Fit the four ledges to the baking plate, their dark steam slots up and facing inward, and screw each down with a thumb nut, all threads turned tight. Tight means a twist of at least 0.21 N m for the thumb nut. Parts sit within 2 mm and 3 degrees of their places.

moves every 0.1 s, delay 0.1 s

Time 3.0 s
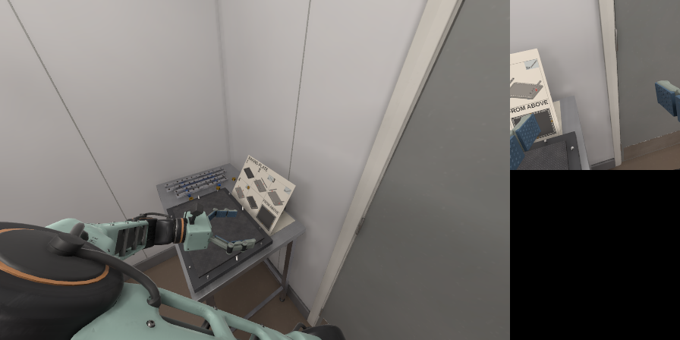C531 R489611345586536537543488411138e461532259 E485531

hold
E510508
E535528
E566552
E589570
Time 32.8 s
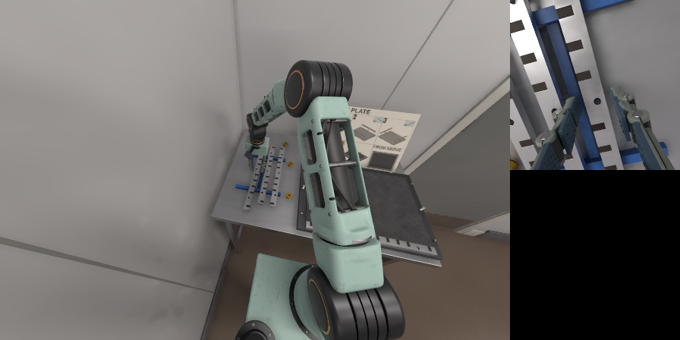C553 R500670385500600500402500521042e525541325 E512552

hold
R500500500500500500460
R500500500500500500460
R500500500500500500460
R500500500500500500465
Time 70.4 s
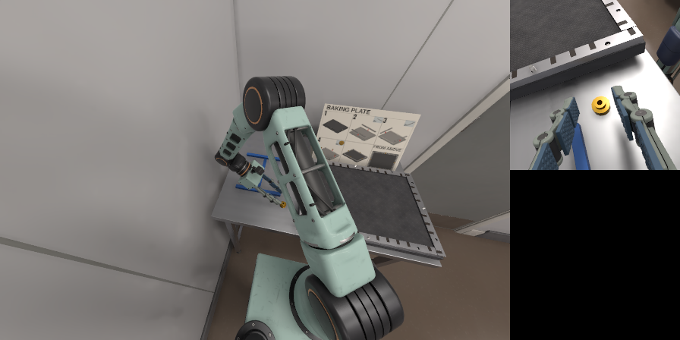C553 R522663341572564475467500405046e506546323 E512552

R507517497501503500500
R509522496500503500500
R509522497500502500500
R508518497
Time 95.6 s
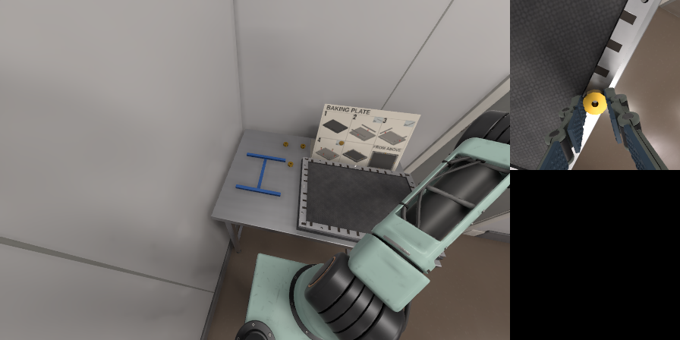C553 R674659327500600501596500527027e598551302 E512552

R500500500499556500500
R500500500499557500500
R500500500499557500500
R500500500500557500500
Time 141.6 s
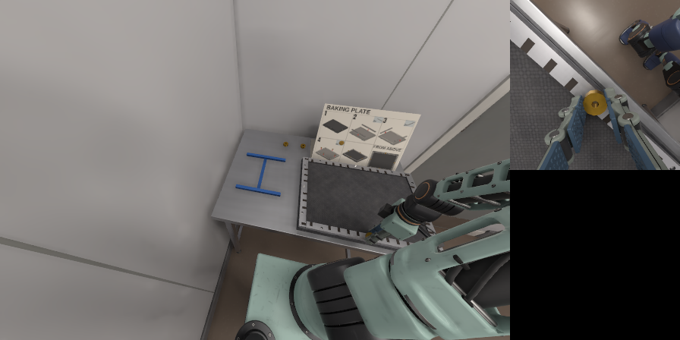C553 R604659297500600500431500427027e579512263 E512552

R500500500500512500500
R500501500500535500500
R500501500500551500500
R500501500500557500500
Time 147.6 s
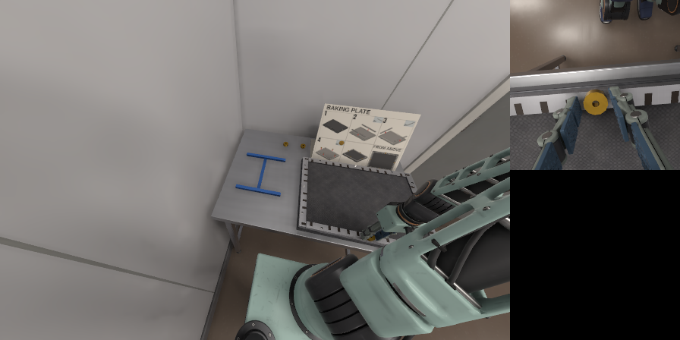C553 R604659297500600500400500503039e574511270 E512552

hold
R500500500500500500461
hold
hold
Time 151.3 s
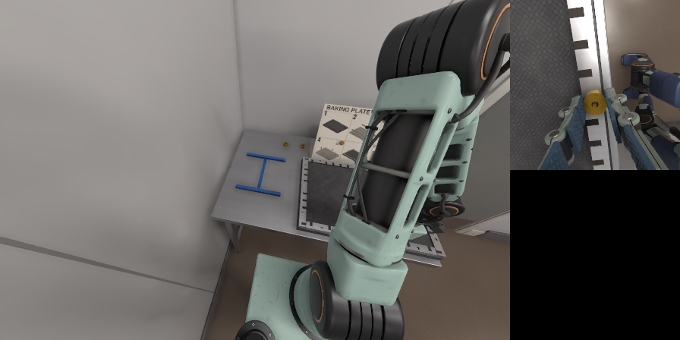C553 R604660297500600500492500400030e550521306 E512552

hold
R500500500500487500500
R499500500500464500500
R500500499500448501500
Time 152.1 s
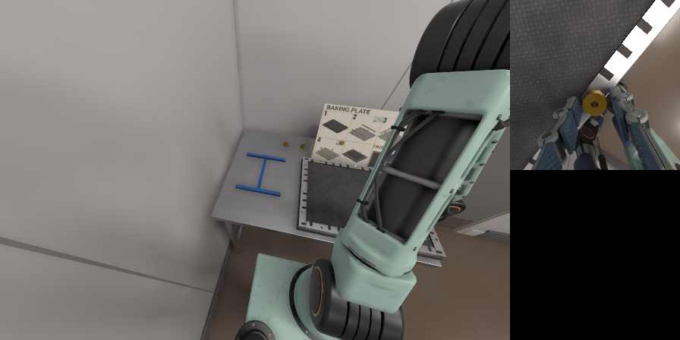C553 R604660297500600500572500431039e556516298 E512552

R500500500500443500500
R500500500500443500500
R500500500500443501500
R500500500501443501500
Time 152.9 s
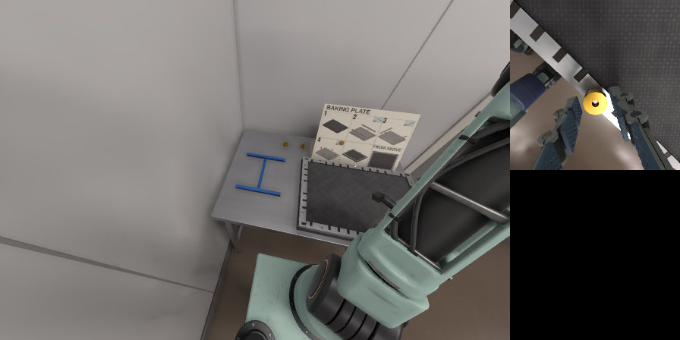C553 R604660297500600500549500587039e566512283 E512552

R500500500500444501500
R500500500501443500500
R500500500501443500500
R500500500500443500500
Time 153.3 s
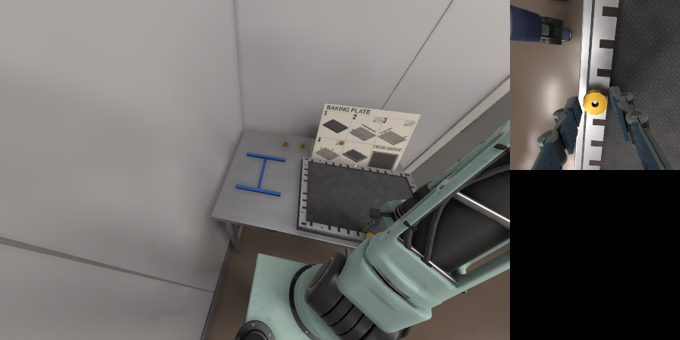C553 R604660297500600500477500597039e569511279 E512552

R500500500500443500500
R500500500500444501500
R500500500500443501500
R500500500500455500500
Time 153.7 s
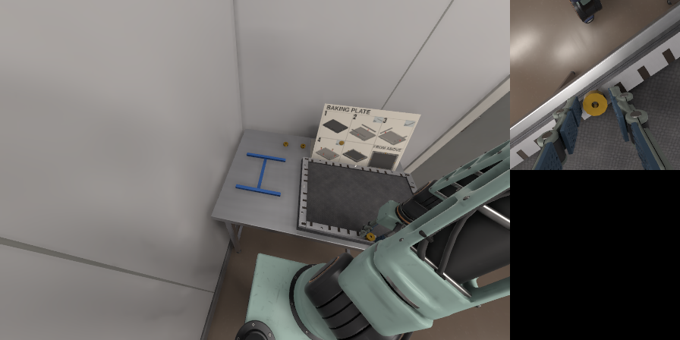C553 R604660297500600500407500536039e573511272 E512552

R500500500500480500500
hold
R500500500500500500500
hold
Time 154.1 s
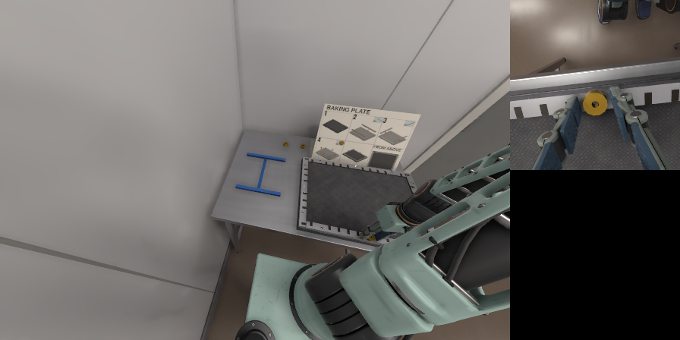C553 R604660297500600500400500507039e574511271 E512552

R500500500500500500461
hold
R500500500
hold
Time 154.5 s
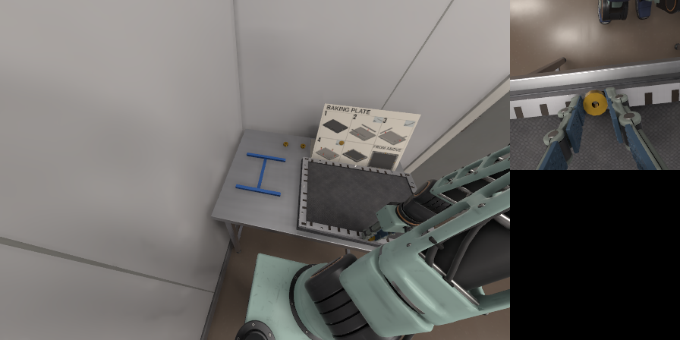C553 R604660297500600500400500507027e574511271 E512552

hold
hold
R500500500500513500500
R500500500500536500500
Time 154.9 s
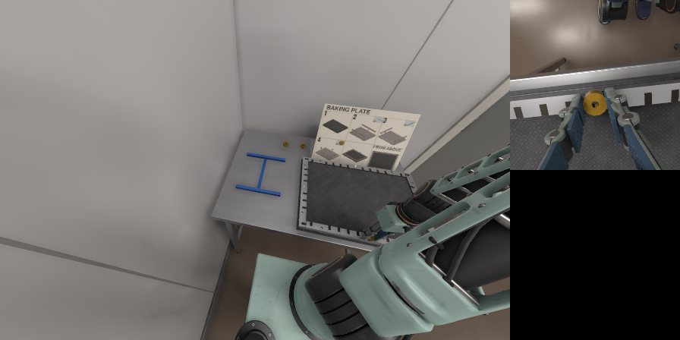C553 R604660297500600500401500514027e574511272 E512552

R500500500500552500500
R500500500500557500500
R500500500500557500500
R500500500499558500500
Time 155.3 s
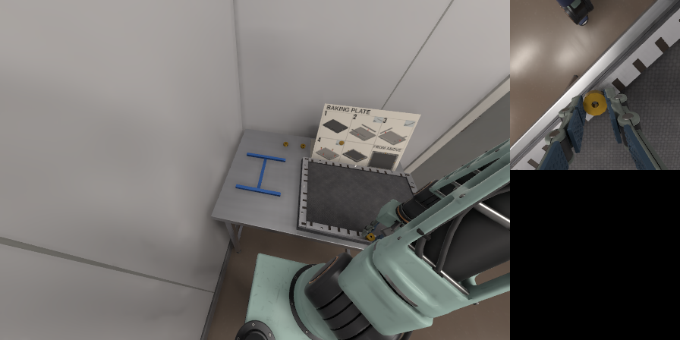C553 R604660297500600500443499582027e570511277 E512552

R500500500499557500500
R500500500499557499500
R500500500499557499500
R500500500499557500500
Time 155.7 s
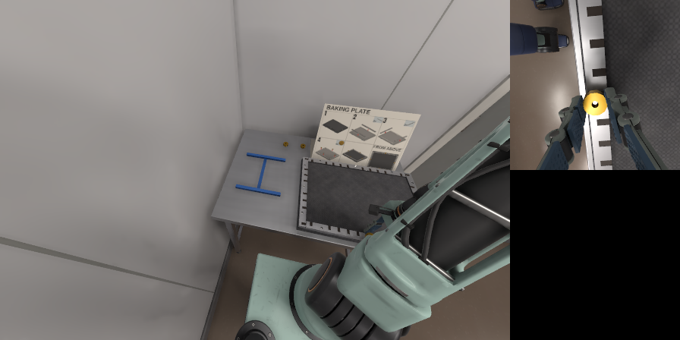C553 R604660297500600501525499597027e566512282 E512552

R500500500499557500500
R500500500499556500500
R500500500499557500500
R500500500499557500500
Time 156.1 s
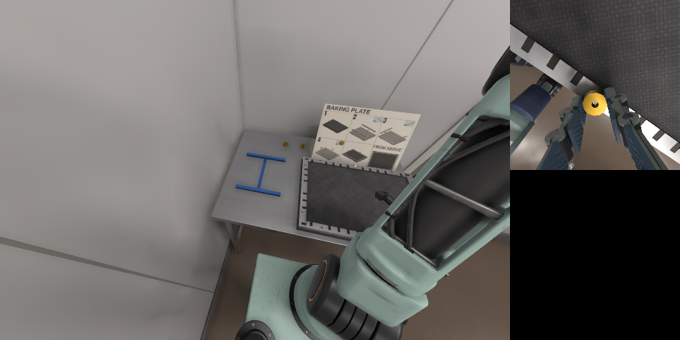C553 R604660297500600501590500544027e562513288 E512552

R500500499499557500500e490505515
R500500499499558500500
R500500500499553500500
R500500500499546501500
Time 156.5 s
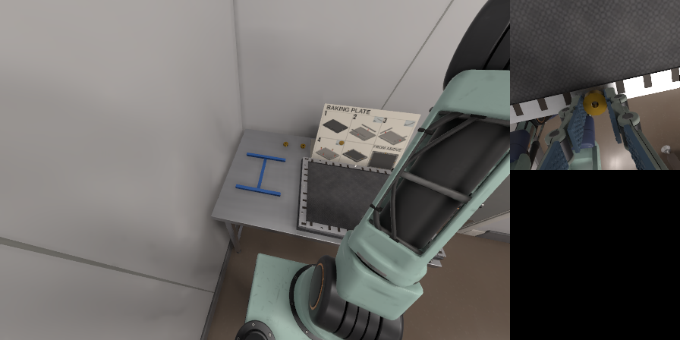C553 R604660297500600501593500464027e558515295 E512552

R500500500499540501500
R500500500500535500500
R500500500500534499500
R499500499499533500500
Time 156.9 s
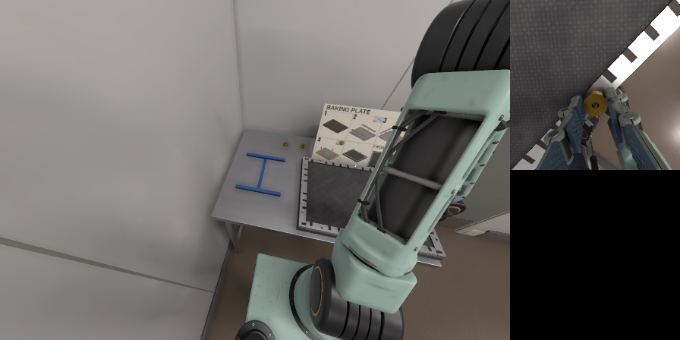C553 R604660297500600501562500421029e554517300 E512552

R500500500499533500500
R500500500500533500500
R500500500500526500500
R500500500500512500500
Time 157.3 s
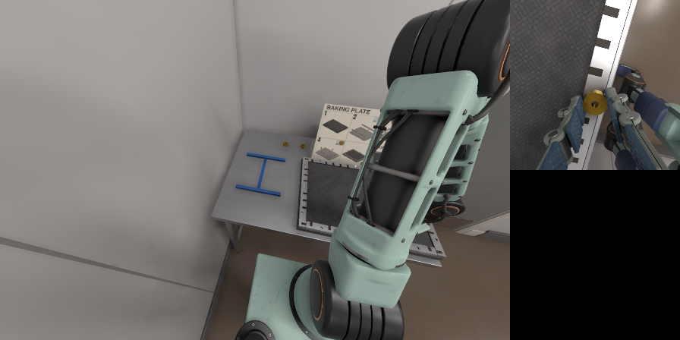C553 R604660297500600500524501403028e552520304 E512552

hold
hold
R500500500500499500518
hold
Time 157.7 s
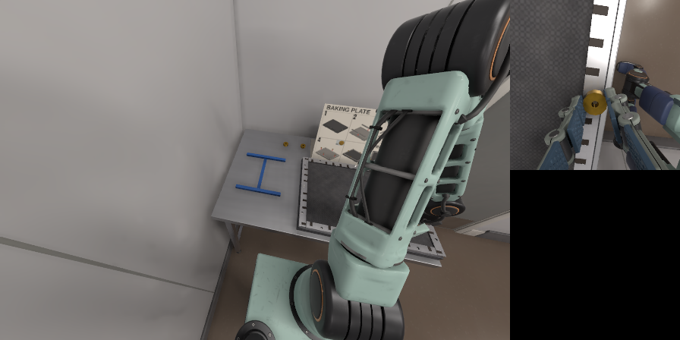C553 R604660297500600500518500402029e551520305 E512552

hold
hold
hold
hold
R499493501500498500500
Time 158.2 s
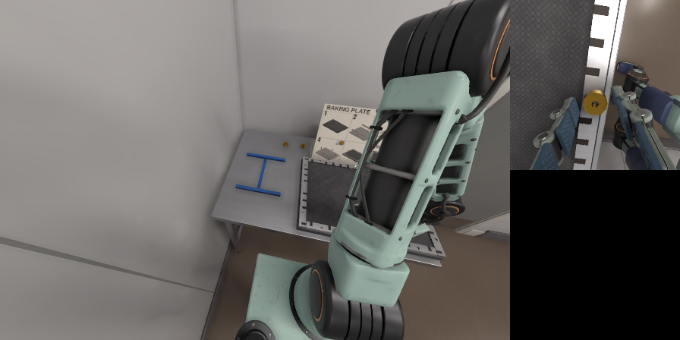C553 R604660297500600500519500402045e551520305 E512552

R499482502500496500500
R495477509500486499500
R490482521500470498500
R487490529499459496500
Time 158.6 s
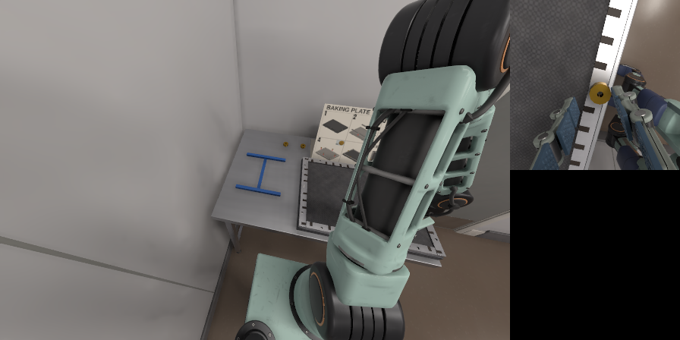C553 R602652302501600501542500409045e544515299 E512552

R485496531498454494500
R485499531498453492500
R485499531499453490500
R486498531499453488500
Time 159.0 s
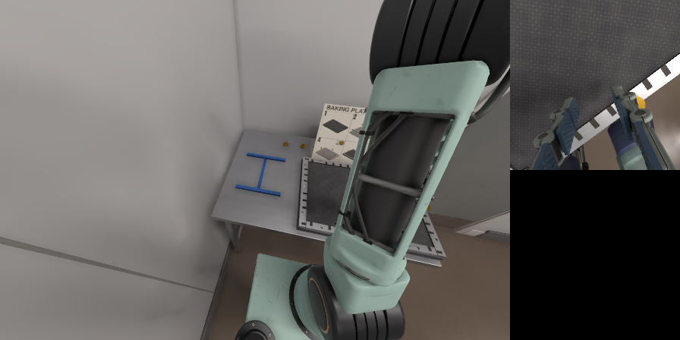C553 R597651314511599501586491449045e538512296 E512552

R487498532498453487500
R487499532497453487500
R488499531497454487500
R489498531498454487500
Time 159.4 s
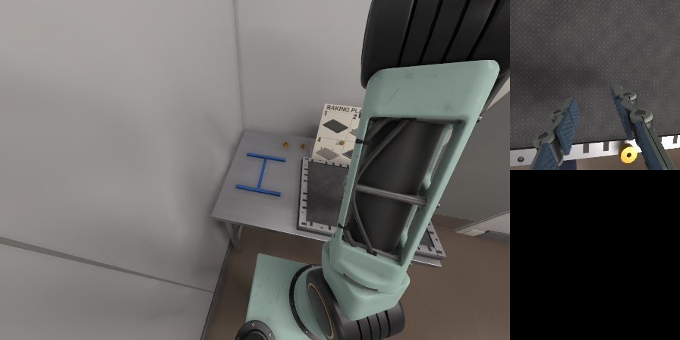C553 R590650329528595512592470526045e531510291 E512552

R489498531497454487500
R490498531497454488500
R490499532497454488500
R491498532497453489500
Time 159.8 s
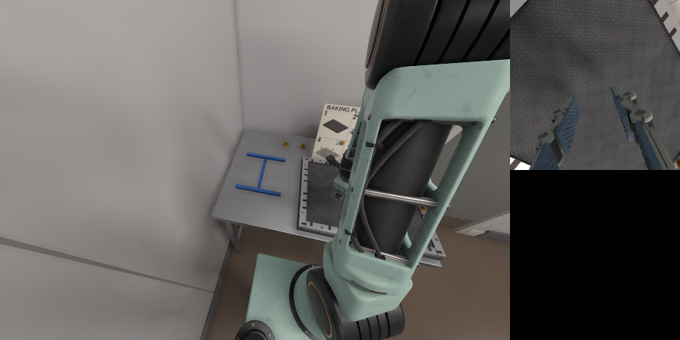C553 R586649341532591527554459574045e533510291 E512552

R489498533496453490500
R489498533496454490500
R488499533496453490500
R488500533496453490500
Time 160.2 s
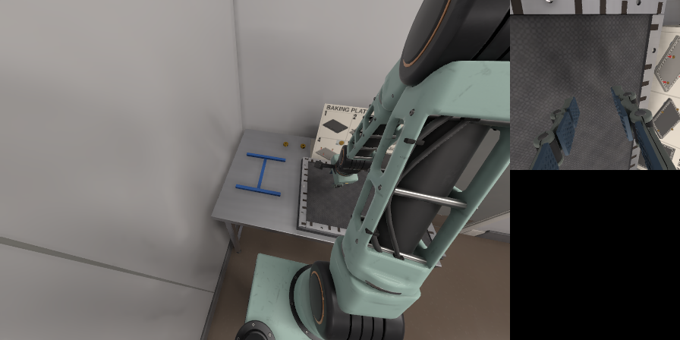C553 R581649357521589542477463590045e546510290 E512552

R488500534496453489500
R487501534495454488500
R486500535495454486500e544514502
R487500534494455484500e542518505
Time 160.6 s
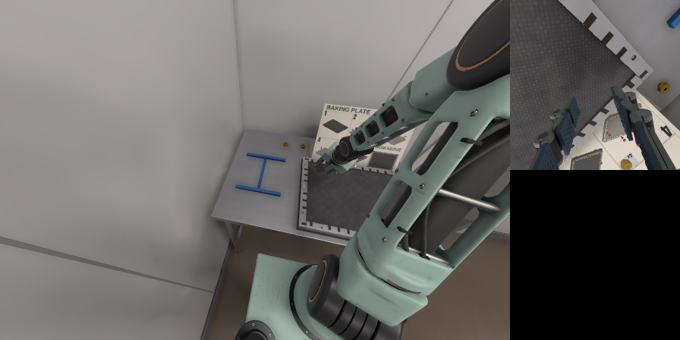C553 R575649372507590544418480554045e563515291 E512552

R486500535494455482500
R485501535493456481500
R485501535492457479500
R487501534491458478500
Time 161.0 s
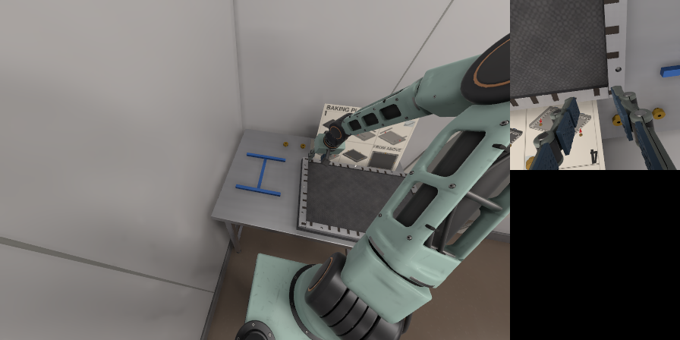C553 R569649387507593537401510492045e574524298 E512552

R488501534490458476500
R490502534489459476500
R490502534488459475500e489527534
R492501534487460475500
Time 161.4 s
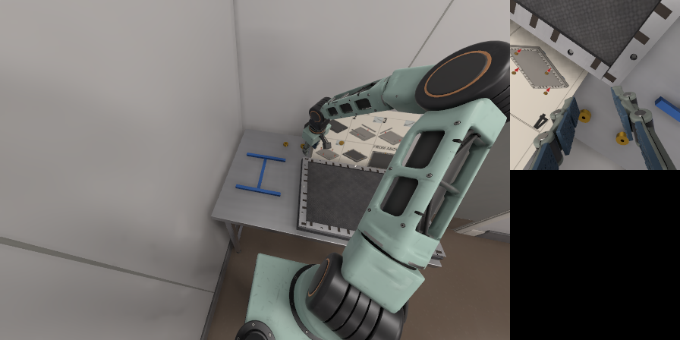C553 R565650402520594529433534434045e573536312 E512552

R495501535486460476500
R496501535485460478500
R498502535483460479500
R500505534483461481500
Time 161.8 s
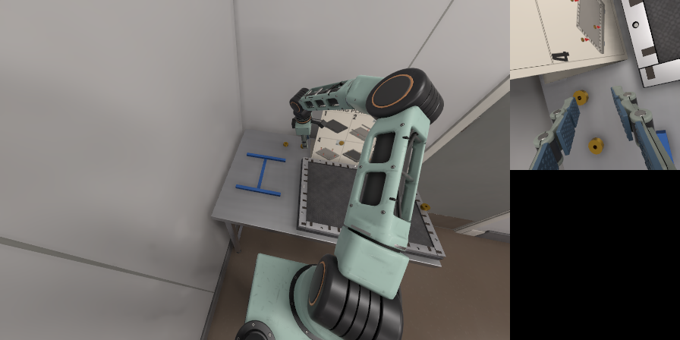C553 R563651417535591523494526404045e564549326 E512552

R501512533483462484500
R502517527486469488500
R501520519491478492500e492529511
R501516511496486496500
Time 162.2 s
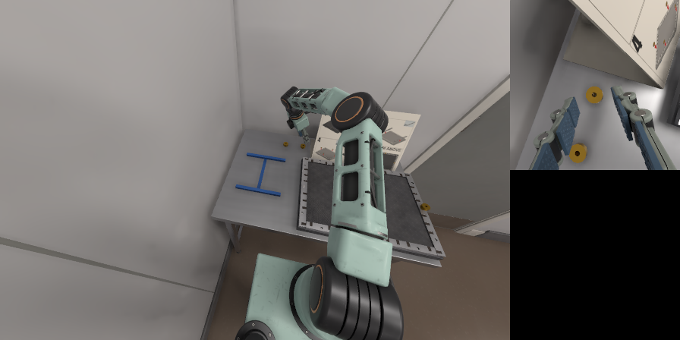C553 R564657428542589520541501409045e557565334 E512552

hold
hold
hold
R500501500500500500500
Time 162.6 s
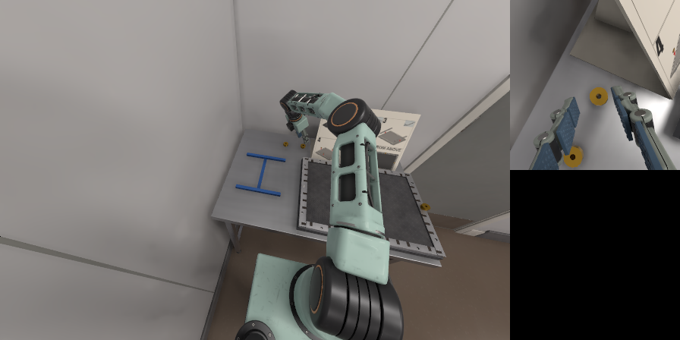C553 R564659429541588522546500411045e557566335 E512552

hold
hold
R502509501500503500500
R506519502500506500500
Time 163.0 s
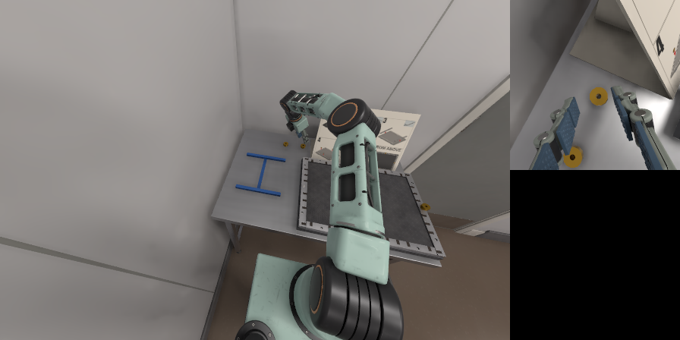C553 R565660429542588521544500410045e557568336 E512552

R507527503500507500500
R507527503500506500500
R505522502
R504515501501501499500
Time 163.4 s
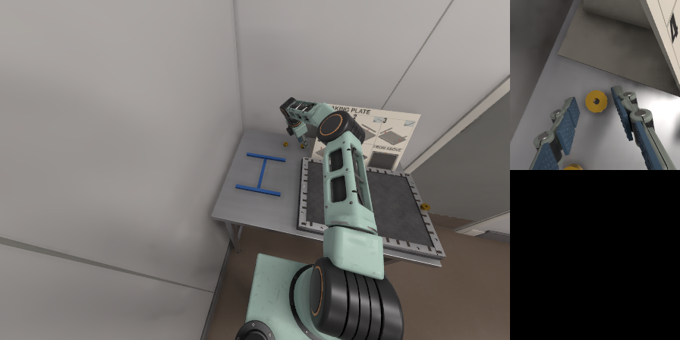C553 R567670430543589517537500407045e554576338 E512552

R503507501
hold
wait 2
R500500500500500500460
R500500500500500500460
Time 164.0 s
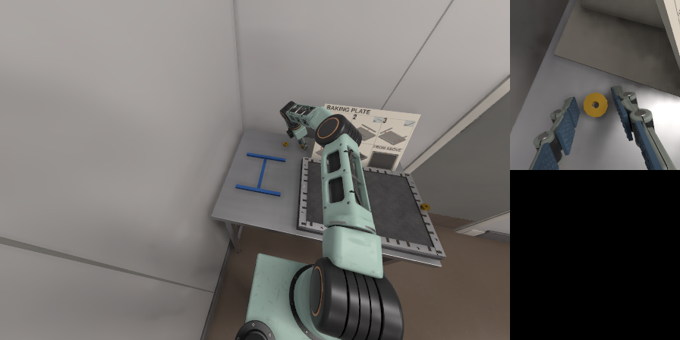C553 R568673430544588518537500407045e554579338 E512552

R499500500500500500460
R499500500500500500460
R500500500
hold
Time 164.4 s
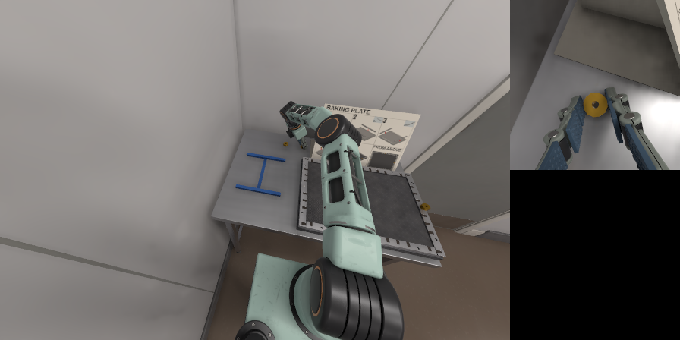C553 R568673430544588517537500407029e553579338 E512552

R500493500
R500482500
R500467500
R500454500
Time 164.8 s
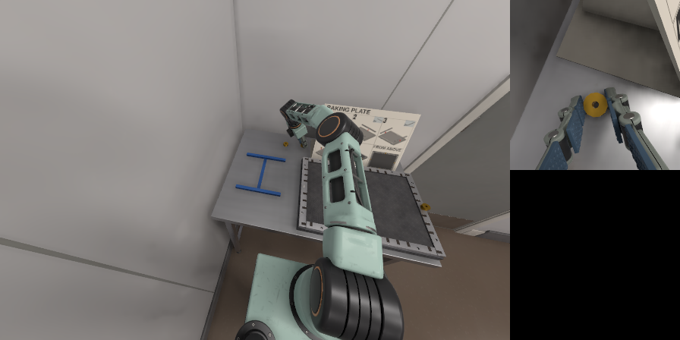C553 R568668430544588518537500407029e554574337 E512552

R496455492501499502500e513465489
R489469478503498504500e524455480
R487483467505496506500
R494491462508493508500
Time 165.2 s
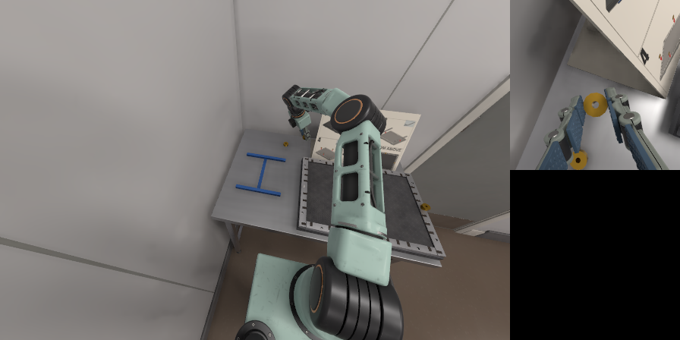C553 R565652425540589522539505408029e562555329 E512552

R502496459510491511500
R512499458511490511500
R525500459512488509500e536465449
R537501460511487506500e533472450
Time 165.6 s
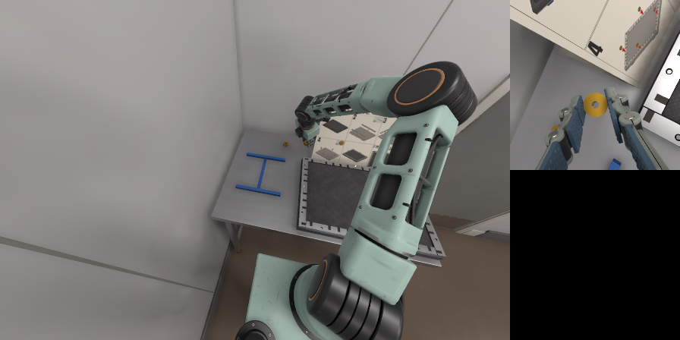C553 R567650408524587542550526417029e577536309 E512552

R547501465507489501500e526481459
R552501474501493496500
R556502483494496491500
R559502489490499488500e507503497
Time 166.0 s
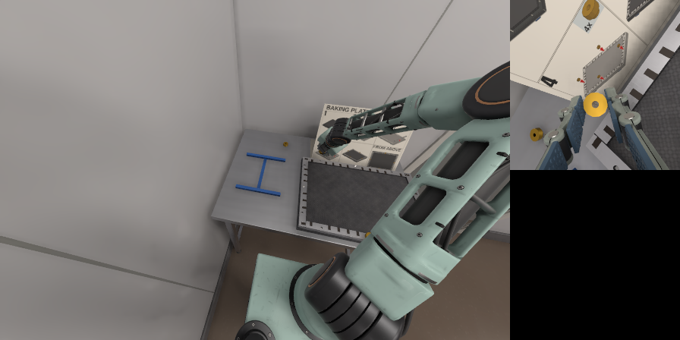C553 R588650394519584551561531427029e585530296 E512552

R559501493488500489500e513511500
R558503493488499491500e517515500
R554504491490498493500e517515499
R547506490493498494500e514513498
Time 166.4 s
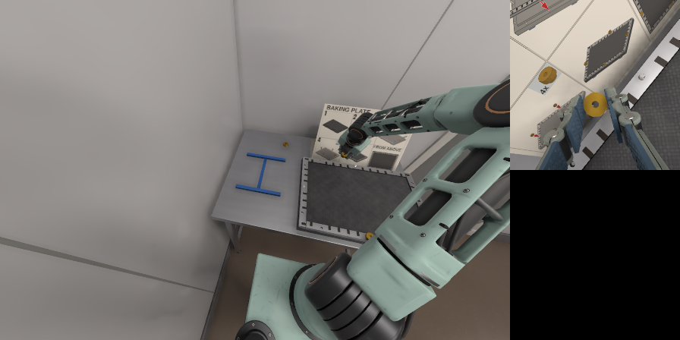C553 R610651391529588538565511425029e590534296 E512552

R534506491495498495500e510510498
R521505494497498497500
R511502498
R504501499
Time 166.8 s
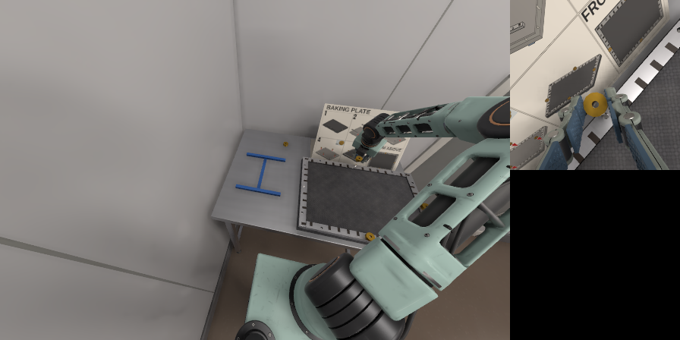C553 R626654387534589532568500426028e595539295 E512552

hold
hold
R495500496
R492501492
